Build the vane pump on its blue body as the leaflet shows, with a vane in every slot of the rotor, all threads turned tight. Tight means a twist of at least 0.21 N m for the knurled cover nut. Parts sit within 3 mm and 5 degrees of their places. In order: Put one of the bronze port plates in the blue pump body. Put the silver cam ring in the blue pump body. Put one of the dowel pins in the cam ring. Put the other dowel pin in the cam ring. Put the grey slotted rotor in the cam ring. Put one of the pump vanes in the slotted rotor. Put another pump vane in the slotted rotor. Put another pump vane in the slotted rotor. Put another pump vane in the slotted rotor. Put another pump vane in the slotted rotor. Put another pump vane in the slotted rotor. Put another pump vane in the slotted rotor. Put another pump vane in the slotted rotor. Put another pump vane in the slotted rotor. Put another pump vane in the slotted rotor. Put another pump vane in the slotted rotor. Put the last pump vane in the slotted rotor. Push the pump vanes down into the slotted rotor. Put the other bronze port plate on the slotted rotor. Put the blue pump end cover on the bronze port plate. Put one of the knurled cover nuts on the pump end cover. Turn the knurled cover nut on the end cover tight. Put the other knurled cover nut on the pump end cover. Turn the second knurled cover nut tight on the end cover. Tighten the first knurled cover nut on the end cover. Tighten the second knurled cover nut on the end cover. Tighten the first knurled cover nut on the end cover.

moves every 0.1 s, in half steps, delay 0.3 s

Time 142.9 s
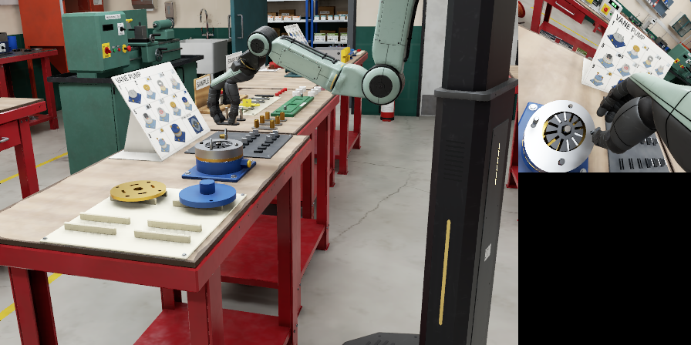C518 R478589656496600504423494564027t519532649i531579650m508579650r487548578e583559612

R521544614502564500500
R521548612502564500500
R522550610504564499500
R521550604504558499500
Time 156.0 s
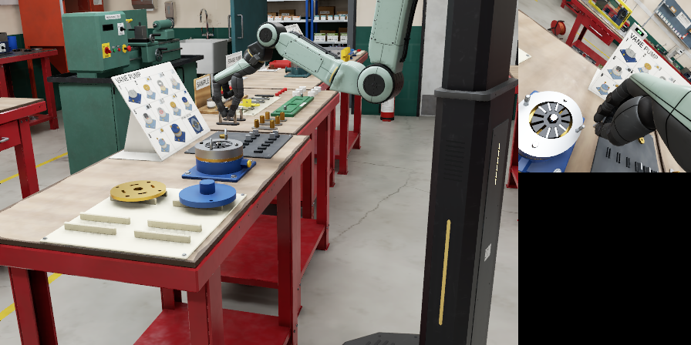C518 R479586662494600504405493530000t520546648i531564650m508566650r487551568e582559614

R493546489498492500500
R500536498
R502522502
hold
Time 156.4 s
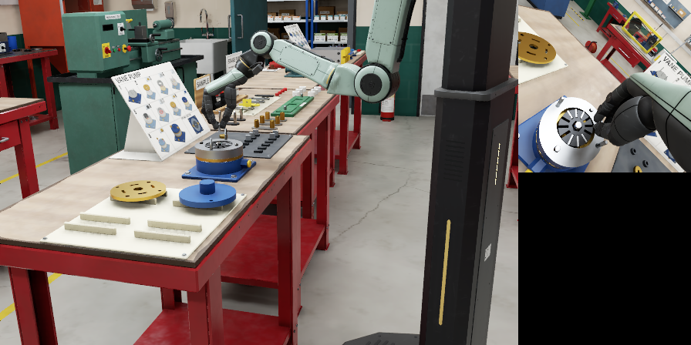C518 R473593653493600502400493506000t520546648i531564650m508566650r487551568e580559615

R500502500
hold
hold
R500502500500502502500
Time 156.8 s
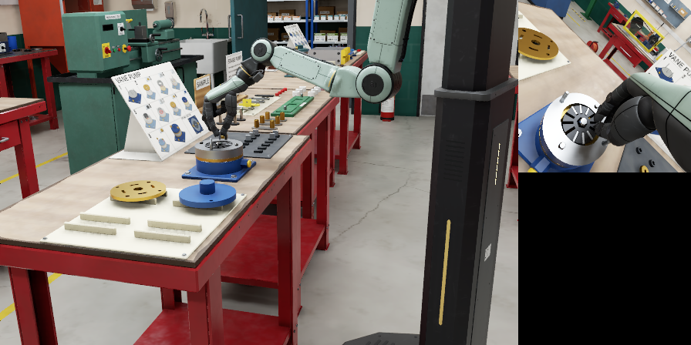C518 R474597653493600501400493506000t520546648i531564650m508566650r487551568e582559614

R500506500500506502500
R500512500500508500500
R500514500500508500500
R498510498
R500508500
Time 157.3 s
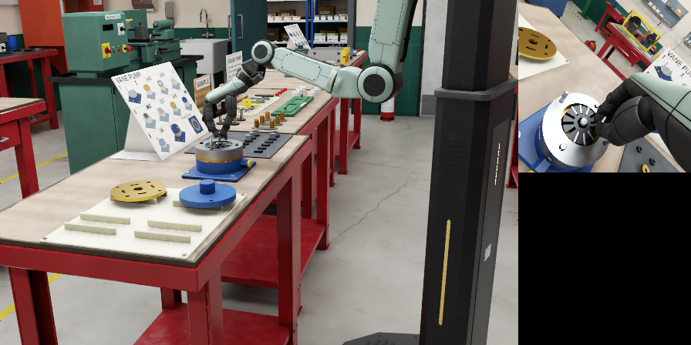C518 R474599653492600501401492509000t520546648i531564650m508566650r487551568e582559614

R500504500
R500502500
Rt503512496i498493497
hold
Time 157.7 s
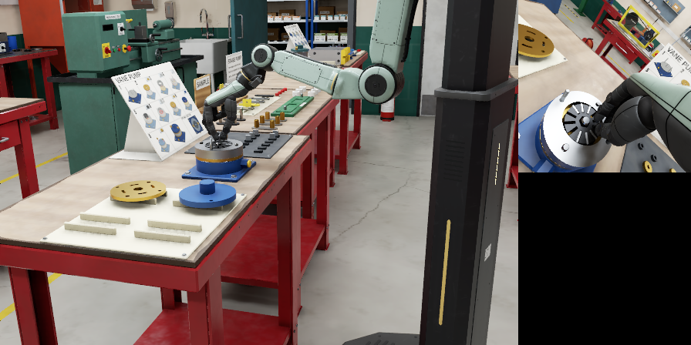C518 R474601653492600501401492511000t520546648i531564650m508566650r487551568e583559613

Rt502509497i498495498m500496498
R500504500t501503499i499498499m500499499
R500508500t500499500i501500500m500501500
Ri501501500
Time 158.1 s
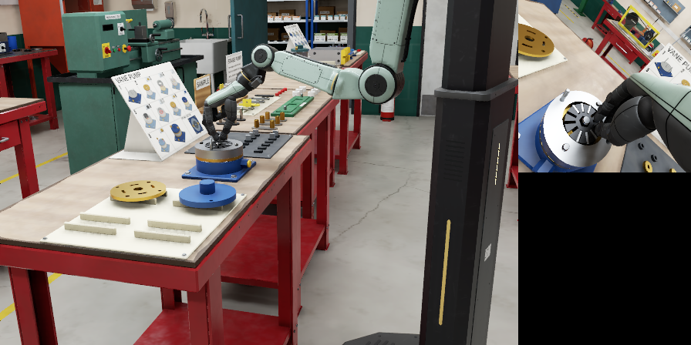C518 R474601653492600501401492511000t520546648i531564650m508566650r487551568e583559613

R500502500t500499500i500501500m500501500
Rm500501500
R500500500t500497500i500503500m500503500
R500492500t500492500i500508500m500506500r500499503
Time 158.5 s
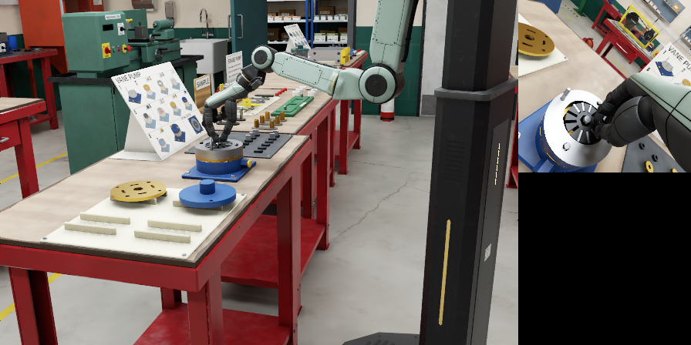C518 R473602653492600501401492511002t519545648i532565650m508567650r487551568e583559613

R500482500t500487500i500511500m500509500r500498507
R500470500t500491500i499510500m500508500r500497508
R500462502500502500500t500496500r500498507
R503456512500508500500r500499505
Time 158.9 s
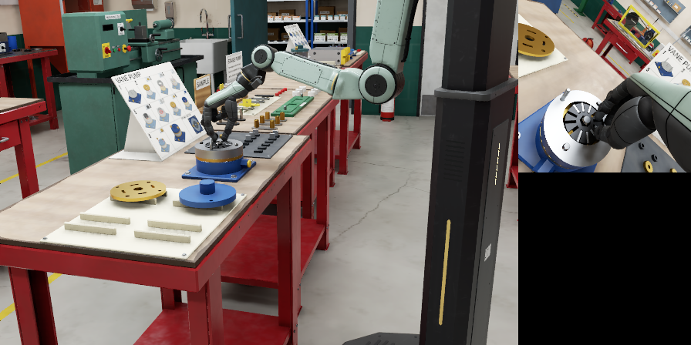C518 R474601653492600501401492511009t519542648i532569650m508571650r487551568e583559613

R505454523498516500500
R510462543498530500500r500500502
R516476562500544498500
R522496579500556498500
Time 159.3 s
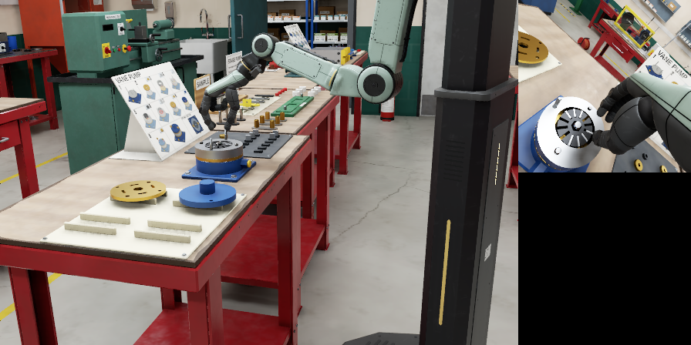C518 R474593654492600502401492514026t519533648i531578650m508578650r487548578e582559614

R524512591500562498500
R523526595500564498500
R523532595502566500500
R523534593502566500500
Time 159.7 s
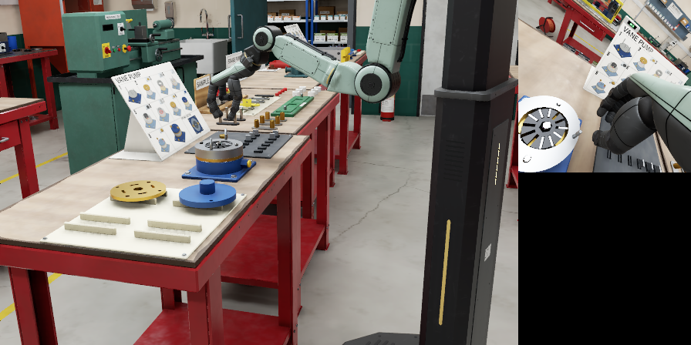C518 R478588669493600503413493550026t519533648i531579650m508578650r487548579e581559615

R522534591502564498500
R523532593502564498500
R523534593502564500500
R523534593502564500500
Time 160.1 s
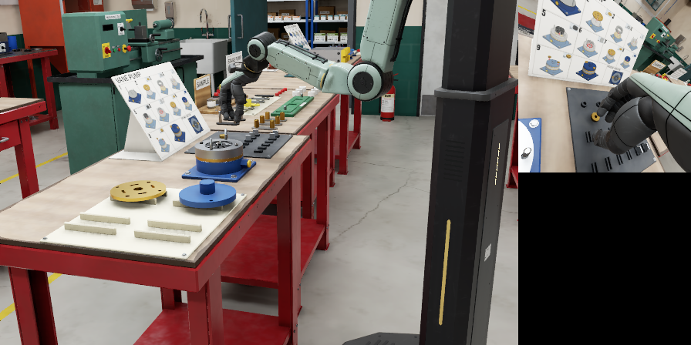C518 R483595690496600504447494585026t519533648i531579650m508578650r487548579e577558618

R524534591500562498500
R520536582500556498500
R518540572502550498500
R514538552502536500500
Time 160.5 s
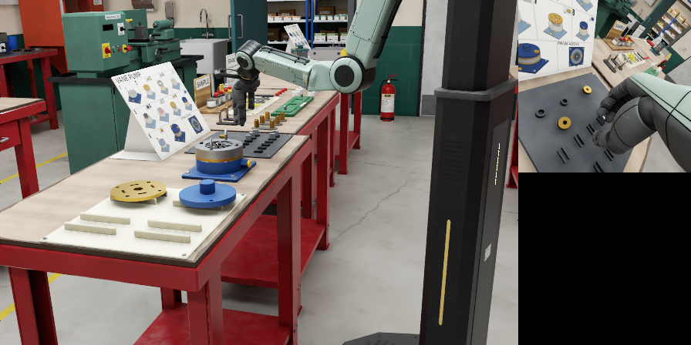C518 R487601708498600505488495599026t519533648i531579650m508578650r487548579e566555626

R509532533500522500500
R505524515500512498500
R501516504502504500500
R500510498
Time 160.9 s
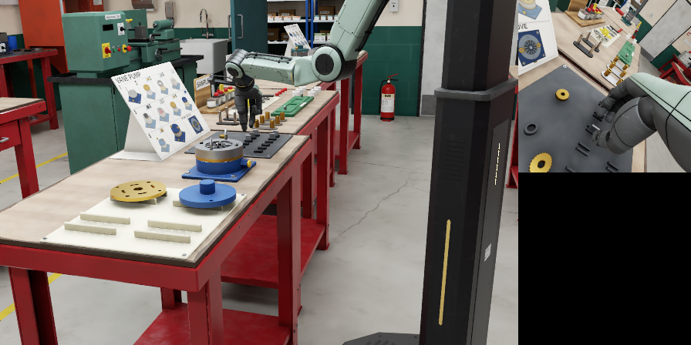C518 R491610725500600505526495597026t519533648i531579650m508578650r487548579e555548637

hold
hold
R502504500t500501500i500498500m500498500
R502506500t500504500i500495500m500495500
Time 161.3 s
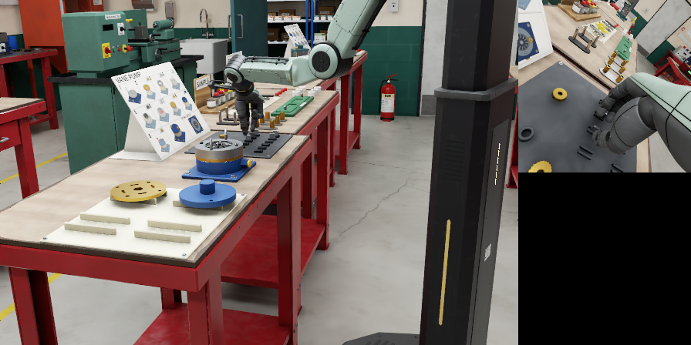C518 R492613726501600505529495596026t519533648i531579650m508578650r487548579e553547639

R502512500500500498500i500495500m500495500
R502516500t500504500i500495500m500495500
R502516500t500503500i500495500m500495500
R502514500t500503500i500495500m500495500
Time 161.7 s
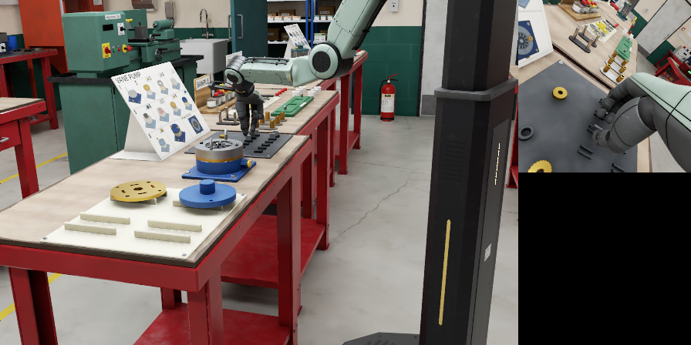C518 R492614726501600505529495596021t520536648i531575650m508575650r487548579e553547639

R500512500t500504500i500494500m500495500
R500508500t500504500i500494500m500495500
Rt500504501i500494500m500495500
Rt500504500i500495499m500495499
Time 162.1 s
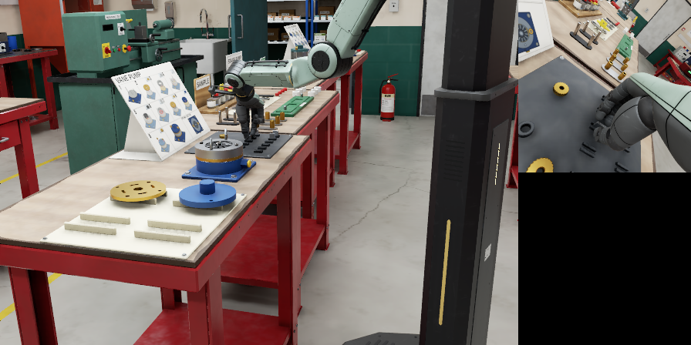C518 R493618726502600505529495596011t520539648i531569650m508569650r487548579e553546640

Rt500505500i500498499m500499499
Rt500503499i499497499m500498499
Rt500508497i499495498m500496498r500501498
R500500500t501511496i498492498m500494497r500500496
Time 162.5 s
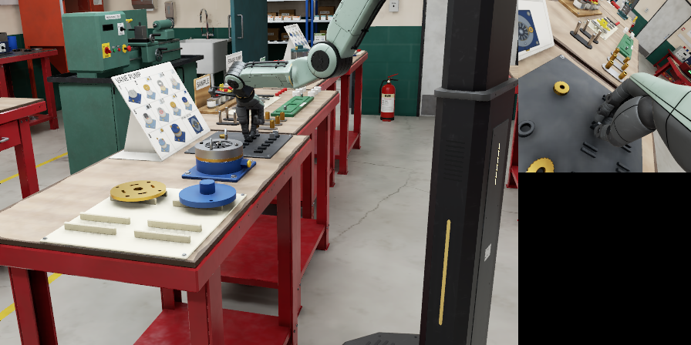C518 R493619726502600505529495596002t520543649i531564650m508564650r487548579e553546640

Rt501512496i498492497m500493497
R500496500r500500497
R500494498r500500497
R499488496500498500500m499495497r500500497
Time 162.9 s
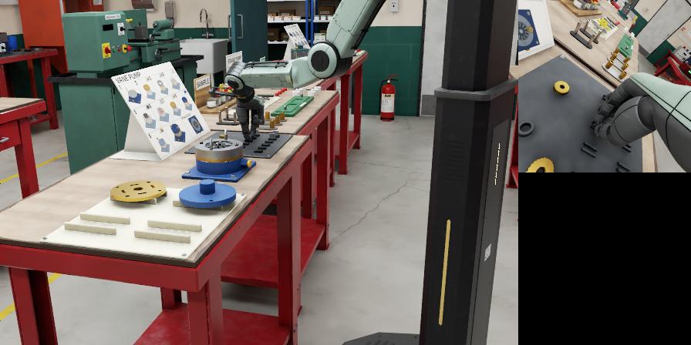C518 R492619726502600505529495596000t520545648i531563650m508564650r487548577e553546640

R498480492500494500500r500501497
R495472477500486500500r500501497
R493468459500476500500
R487464439498464500500r500501497
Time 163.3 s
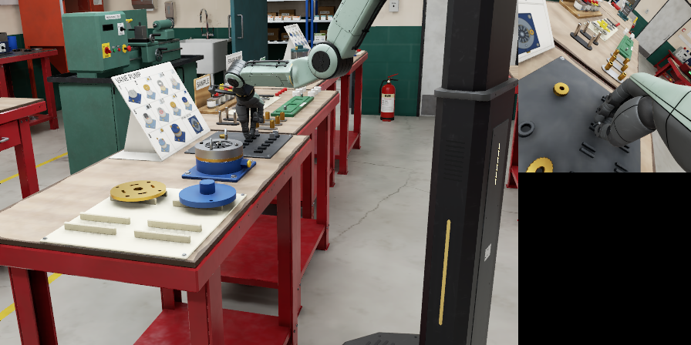C518 R492617726502600505528495596000t520545649i531563650m509564650r487548573e553547639

R484460426498456500500
R480456410500446500500
R477454398500438500500m499495498r500501498
R476452393498436500500
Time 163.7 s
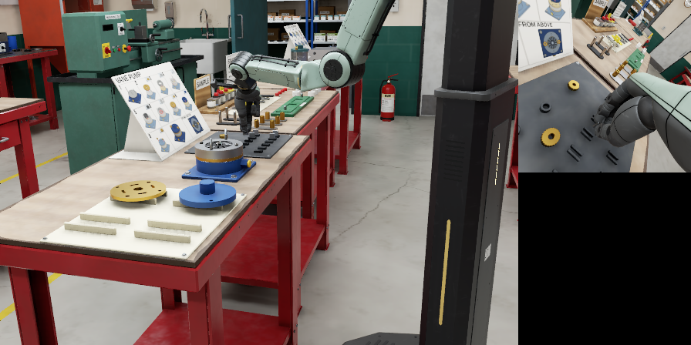C518 R490609715500600505506495600000t520545649i531563650m508564649r487550569e560552632

R476452391498434500500
R476452391498432500500
R474452391498432500500
R474458391498432500500
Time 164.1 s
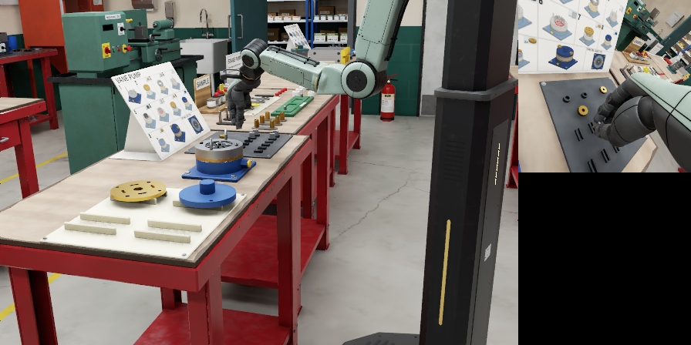C518 R486600695499600505467495594000t519545648i531563650m508564650r487551567e573557620

R473468387498432500500
R472482385496430499500
R473494387496430499500
R476510399496438501500
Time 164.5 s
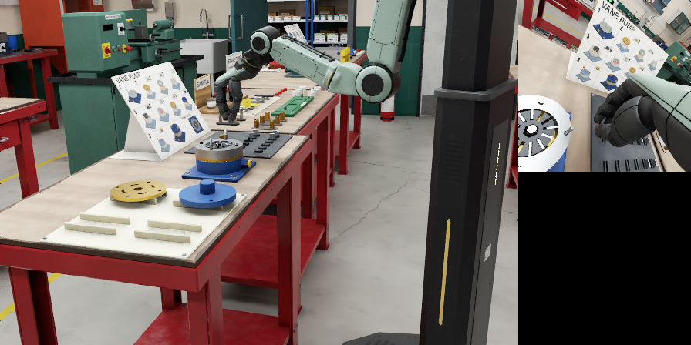C518 R480589668496600504420494560000t519545648i531563650m508564650r487551567e581559614

R479524416496448501500
R487534443498464500500
R493538467498480500500
R497534486496490501500
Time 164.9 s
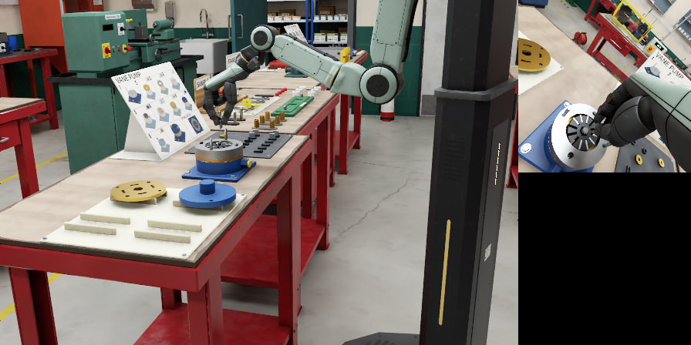C518 R475588645495600502401495516000t519545648i531563650m508564650r487551567e583559612

R499524496
R500512500
hold
R500500500
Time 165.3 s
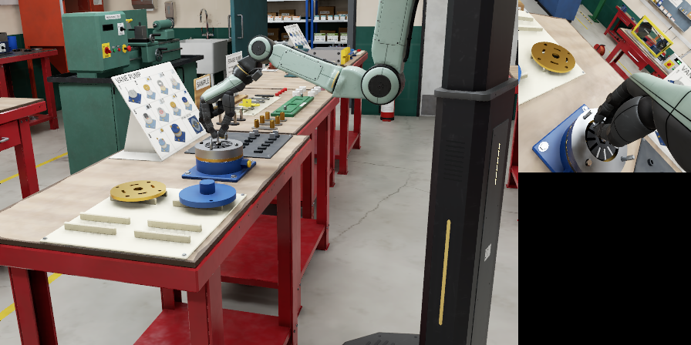C518 R473596638495600500400495501000t519545648i531563650m508564650r487551567e584559612

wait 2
R500504500
R500508500502502500500
R500512500
R498516500
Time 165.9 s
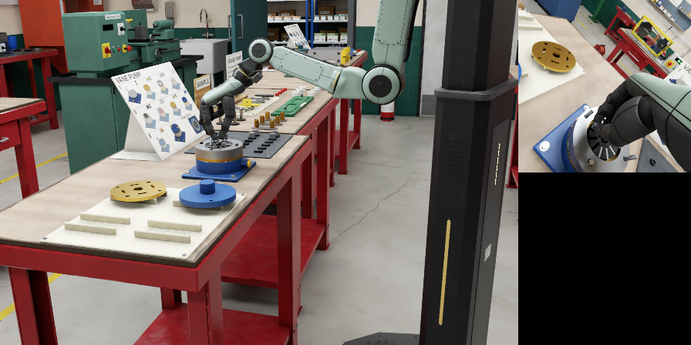C518 R473597638495600500400495501000t519545648i531563650m508564650r487551567e584559611

R498514500
R500508500
R500504500
R500502500
